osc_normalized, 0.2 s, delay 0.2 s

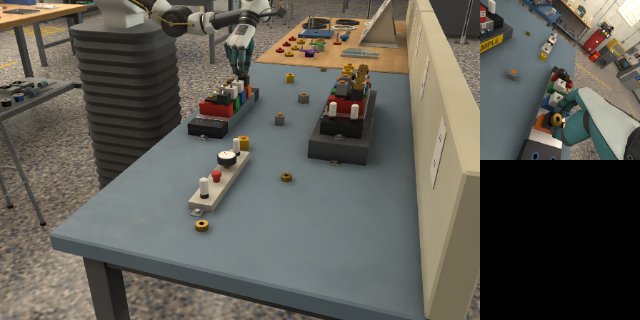R 597 -330 115, 0 0 -100, -17 -99 0, 23, tips 14 27 125, 24 66 125, 5 64 126, -11 43 56, -22 42 51. Base. Camera 1006 -1582 479, -28 84 -46, 95 32 -1

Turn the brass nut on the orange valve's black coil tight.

[-0.004, -0.002, 0.002, 0.000, -0.011, 0.641, 0.40, 0.005, 0.012, 0.005, 0.000, -0.013, 0.000, 0.000, -0.007, 0.005, 0.001, -0.003, 0.016, 0.000, -0.002, 0.018, 0.000, 0.000, 0.000]
